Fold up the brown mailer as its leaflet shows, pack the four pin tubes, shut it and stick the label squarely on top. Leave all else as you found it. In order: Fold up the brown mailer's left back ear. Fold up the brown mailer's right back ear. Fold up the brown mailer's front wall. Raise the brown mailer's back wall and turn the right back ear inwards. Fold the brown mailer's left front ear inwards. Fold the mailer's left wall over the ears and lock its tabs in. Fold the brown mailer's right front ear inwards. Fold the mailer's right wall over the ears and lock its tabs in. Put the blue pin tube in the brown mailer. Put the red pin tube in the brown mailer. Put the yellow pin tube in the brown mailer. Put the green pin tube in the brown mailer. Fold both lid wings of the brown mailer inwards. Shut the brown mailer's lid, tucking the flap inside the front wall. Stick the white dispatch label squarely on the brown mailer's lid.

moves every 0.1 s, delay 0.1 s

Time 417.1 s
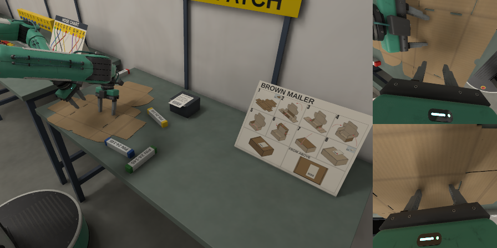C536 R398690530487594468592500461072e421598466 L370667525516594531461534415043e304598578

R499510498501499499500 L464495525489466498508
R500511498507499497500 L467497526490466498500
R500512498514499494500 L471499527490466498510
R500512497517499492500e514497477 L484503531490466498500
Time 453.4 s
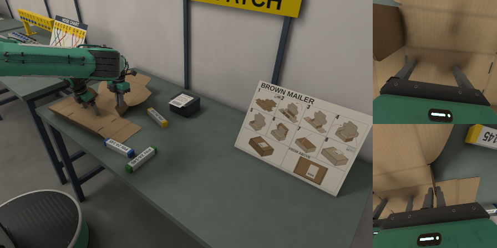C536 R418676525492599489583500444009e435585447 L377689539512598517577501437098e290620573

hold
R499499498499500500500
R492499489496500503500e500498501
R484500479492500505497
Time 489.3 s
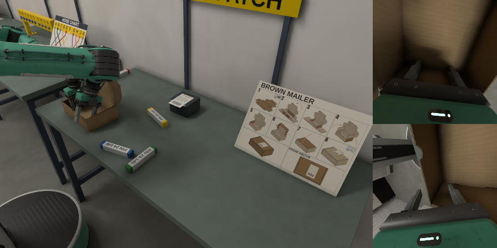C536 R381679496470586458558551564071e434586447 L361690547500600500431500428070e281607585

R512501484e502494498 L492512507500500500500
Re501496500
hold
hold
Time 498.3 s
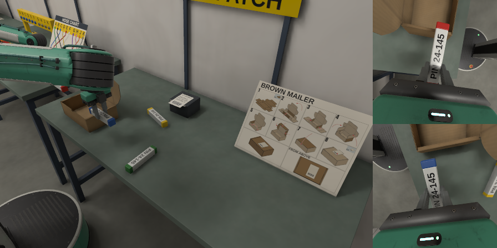C536 R410660480500600500567500574029e442569400 L330659560525594477432500427029e226591592

hold
hold
R500499499 L500499499
hold
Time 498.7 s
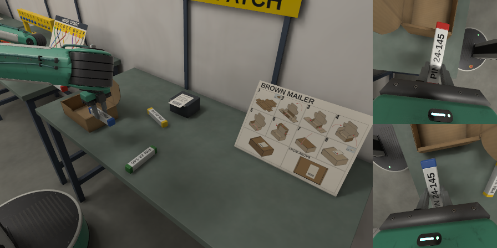C536 R410660480500600500567500574029e442569400 L330659560525594477432500427029e226591592

hold
R483500521 L499498499
R467501543
R460502554e500508573
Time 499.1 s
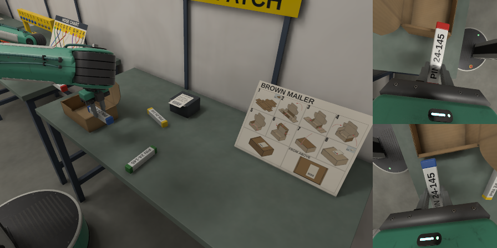C536 R405660486500600501567500574029e442569405 L330658560525594477432500426029e226591592

R461502554e494507572
R463502554e489508569
R467503555
R470503557
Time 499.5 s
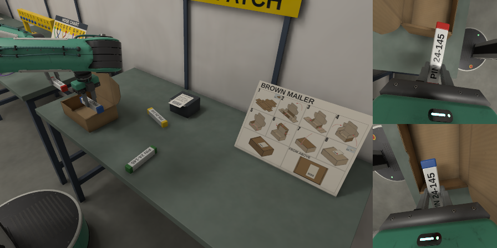C536 R389662510500600500567500574029e440573436 L330659560525594477432500427029e226591592

R473507553
R484523534e482518535
R495541511e489524514
R501545499e492526505
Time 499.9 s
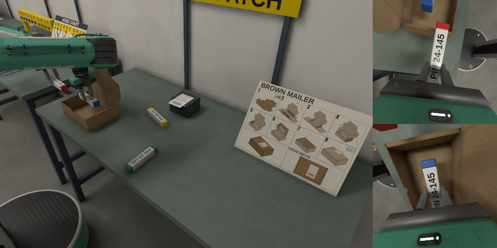C536 R379670529500600500567500574029e431579458 L329659561525594477432500427029e226591592

R502538496e493523503
R501528497e494518502
R500519499501500500515e496512501
R500509499500500500512
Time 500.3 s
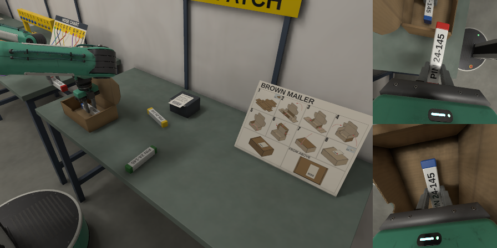C536 R380685528500600500567500574029e428589459 L330658560525594477432500427029e226591592

hold
hold
R501498498
R500491498
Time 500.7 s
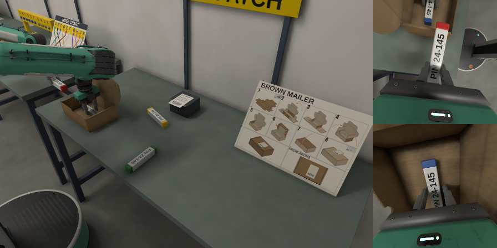C536 R380687528500600500567500574041e428590460 L329659560525594477432500426029e226591592

R500481499
R500469499
R500461498
R500455498e508473496
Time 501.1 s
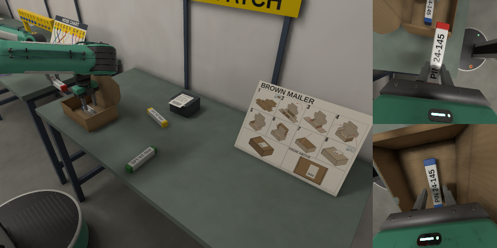C536 R380677528500600500567500574041e429586459 L330659560525594477432500426029e226591592

R502455494500500500506e508473494
R517470474500502500500e516480471
R532488452500503500507e522488448
R540496440500504501500e521492436
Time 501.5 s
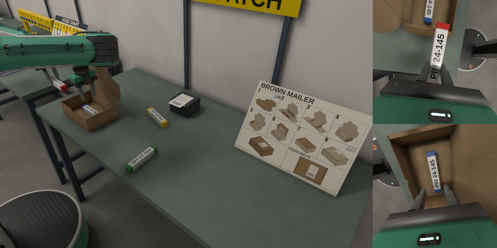C536 R385662521500600501568499573054e434576453 L329659561525594477432500427029e226591592

R540496440500504501507e517491432
R539496441500503500500e511491432
R540497443499503500505e506491431
R547497450499504500500e501491434
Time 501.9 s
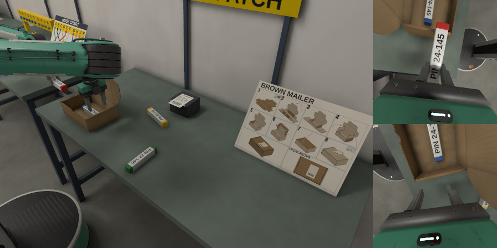C536 R402661496499600501572500569066e442571423 L330659560525594477432500427029e226591592

R554497460500504500500e497491443
R561498478500504500500
R564498499499504500500
R561498523499504499500
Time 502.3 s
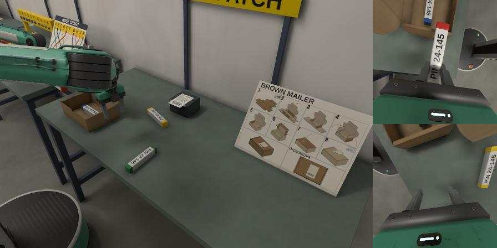C536 R427660483499600501576500565066e442568398 L330658560525594477432500426029e226592592

R554499540500504499500e504502538
R547499550500504499500e504503551
R544501553500504499500e501506558 Le501500501
R543506554500504499500e497514562
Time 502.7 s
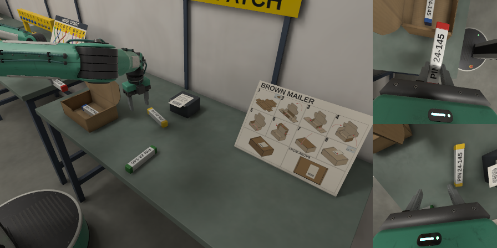C536 R451661500499600500580501560066e443569411 L330659560525594477432500427029e226591592

R540508549500503499500e492514559
R523508530500502499500e493512540
R507502511501501499500
hold
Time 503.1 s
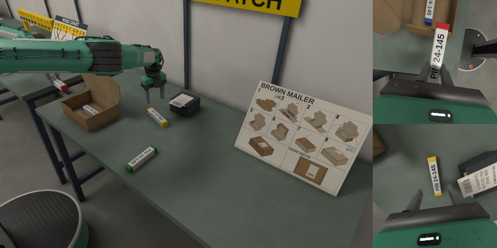C536 R464664516499600500582501557066e441573432 L330659560525594477432500427029e226590592

hold
hold
hold
R499499501
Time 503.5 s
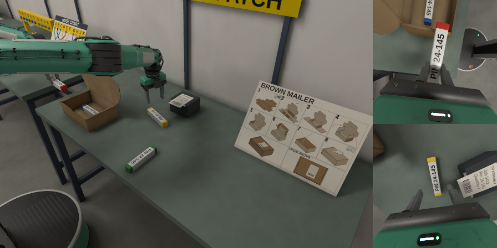C536 R464664516500600500582500557066e441574432 L330658560525594477432500426029e226591592

R498499501
hold
hold
hold
L518500485
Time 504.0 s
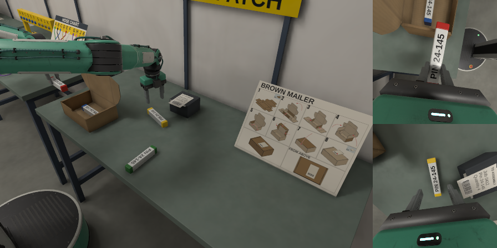C536 R464664517500600500582500557066e441574433 L330658560525594477432500426029e226591592

L537501470
L545502463
R501500499 L545502463
L542502461e556517495
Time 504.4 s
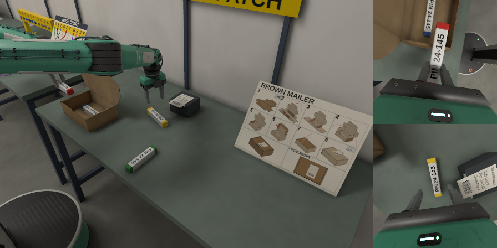C536 R464664517500600500582500557066e441574433 L343660550525594477432500426029e242597593

L539503460499501499500e555515492
L537504459e552515488
R499502499 L533508461e547516485
R499518499 L520524474
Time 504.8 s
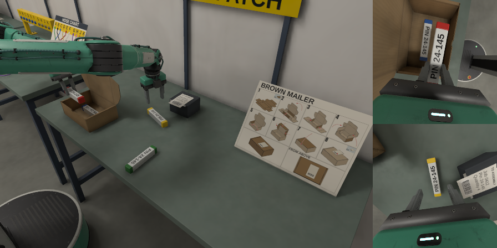C536 R464664517500600500582500557066e441574433 L361662534525594476432500427029e266604590

R499537499 L506541491
R498545500 L499544500
R498543500e492525517 L497538501
R499533499 L498528500
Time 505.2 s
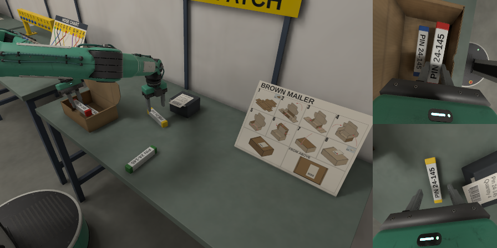C536 R464677517499600500582500557066e439582436 L367677527525594476432499427029e272613584

R499521499501500500460 L499518500500500499515
R499510499500500500460 L499508500501500500512
R499502499500500499466 L498503500
L498500500
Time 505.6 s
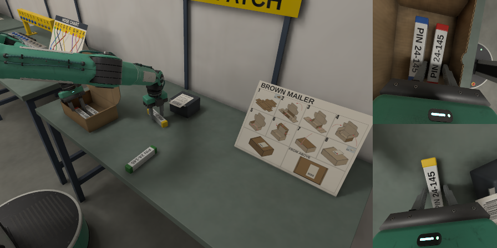C536 R464688516499600500582501557034e437587439 L367686527525594477432500427041e272617582

R499498500
R499498500500500500500
R499495500500500500492 L499498500
R499475500 L499490500
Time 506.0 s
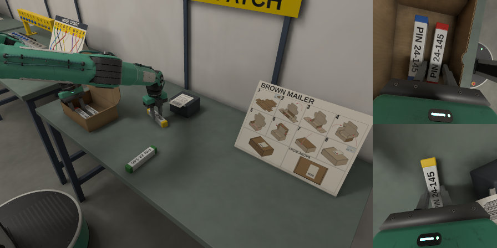C536 R464688517500600501582500557029e437587439 L366686527525594477432500427041e272617582

R499453499e508474491 L499481500
R498439497500498500500e509467487 L498470500
R493440493500496500500e508469483 L498461499
R480457480500495500500e508476473 L499455500
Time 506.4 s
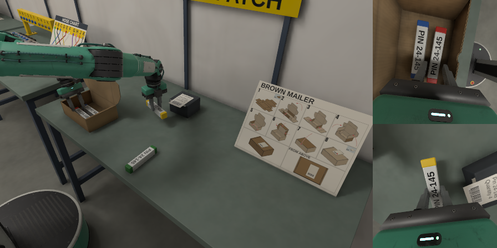C536 R464672516500600501581500558029e440578434 L366678528525594477432500427041e272614584

R467476466500495500500e506484461 L497455503500500500504e501479511
R461490456499495501500e504491455 L482470515e481480513
R460495452499495501500e501493456 L466487529500500500508e459483514
R458500452499495500500e499497457 L457497538e447486513
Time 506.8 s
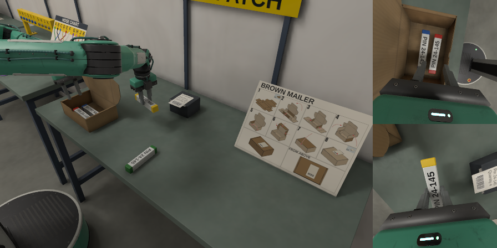C536 R453660504500600501577499564029e443569417 L364661530525594477432501427045e269605589

R456499456500495500500e497497460 L457496539499500500505e446484510
R450500464500494501500e497499470 L458496538e447483506
R445500474500494501500e498501483 L459497538500500500505e448482503
R441500486499495500500e500502500 L459497538
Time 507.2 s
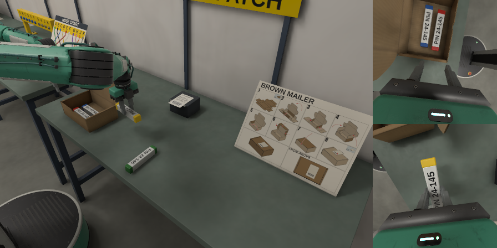C536 R434660485500600501571499570029e442567400 L345659546525594476432500427055e245598593

R442499496499496500500 L462497535
R462499500 L475498522
R486499500500499501500 L491499508
R499500499
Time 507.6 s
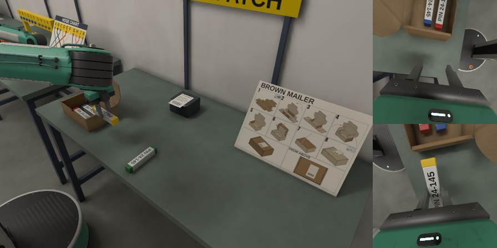C536 R412660482501600500567499574029e442569401 L330659560526594476432500427060e227591592

hold
hold
R499498499
R499497499 L498499499
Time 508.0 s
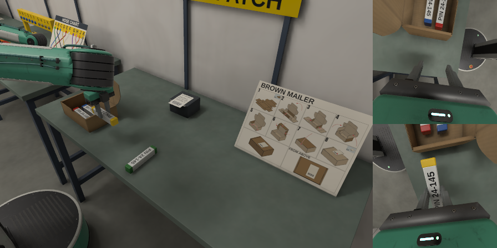C536 R412660482499600500567500574029e442569401 L330658560525594476432500427060e227591592

R499497498 L498499499
hold
hold
hold
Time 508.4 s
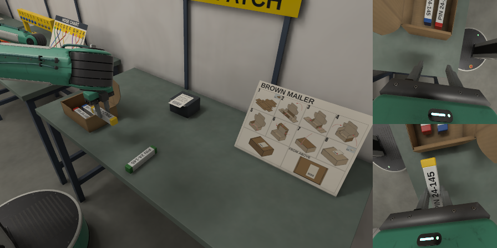C536 R412659481499600500567500574029e442569400 L330658560525594476432500427060e226591592

R480500520
R462502541e503508560
R454502551e500508572
R456502551e494511569
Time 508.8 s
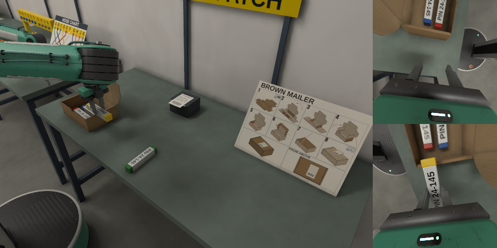C536 R402661493500600500567500574029e443570413 L330658560525594477432500427060e226591592

R460502552e489511567
R465503554e484510566
R468503556e480509563
R472506554
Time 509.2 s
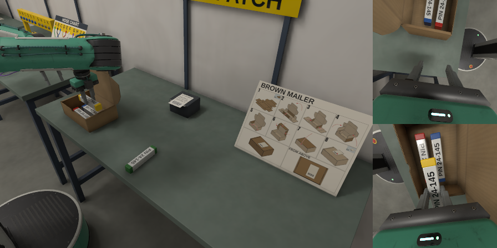C536 R385662516500600500567500574029e438575442 L330658560525594476432500427060e226591592

R484517534
R495529510
R501530498
R502524497
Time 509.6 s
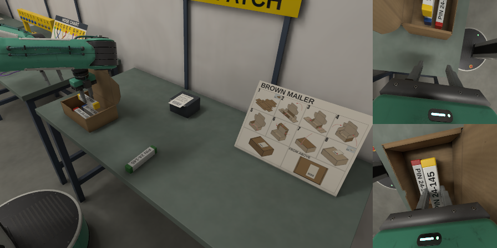C536 R379672529500600500567500574029e431581458 L330659561525594476432500427060e226591592

R501517499
R500512500500500500515
R500506499500500500512
hold
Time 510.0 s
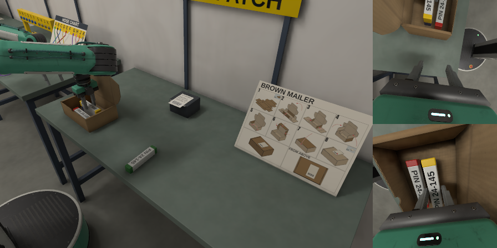C536 R379679529499600500567500574041e429587459 L330658560525594476432500427060e226591592

hold
R500498498
R500489498e501492502
R500478498
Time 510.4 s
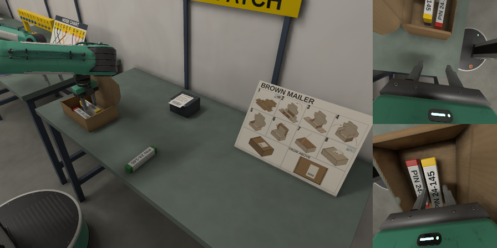C536 R379679528499600500567500574041e429587459 L330658560525594476432500427060e226591592

R500464498
R502456495500502500503
R518469478500510500500e515480474
R534489459500519500503
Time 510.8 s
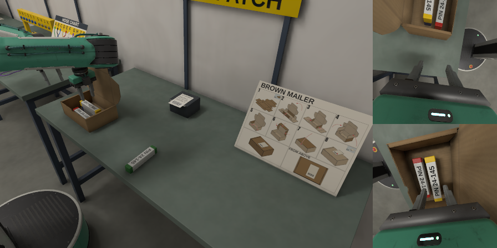C536 R381663527500600501569500572044e432579457 L330658560525594476432500427060e226591592

R542499449500524501500
R543501448500525501503
R542501449500525500500e511495440
R541500450500525500504
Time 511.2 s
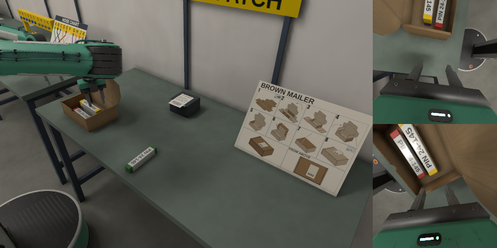C536 R399663506499600501590500543050e440576432 L330658560525594476432500427060e226591592

R542500451499525500500
R542501450499524500503
R542501450500524500500e495493441
R541500450500524500503e491493444
